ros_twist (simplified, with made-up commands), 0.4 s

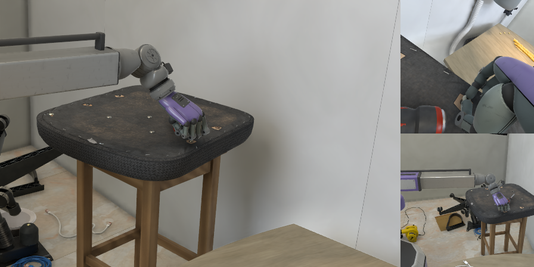R 553 729 204, 4 19 -98, 98 -17 0, 0, tips 19 38 103, 19 57 103, 7 33 79, -8 30 72, -17 31 63. Camera 964 -712 783, -24 90 -35, 96 28 7

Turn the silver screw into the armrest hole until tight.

twist: {linear: {x: 0.003, y: 0.000, z: 0.006}, angular: {x: -0.09, y: 0.00, z: 0.46}}
gripper: {position: 0.000}
thumb: {thumb_x: 0.003, thumb_y: -0.011, thumb_z: 0.002}
index: {index_x: 0.000, index_y: 0.008, index_z: 0.001}
middle: {middle_x: 0.000, middle_y: 0.000, middle_z: -0.003}
ring: {ring_x: 0.000, ring_y: -0.003, ring_z: 0.000}
little: {little_x: 0.000, little_y: 0.000, little_z: -0.005}
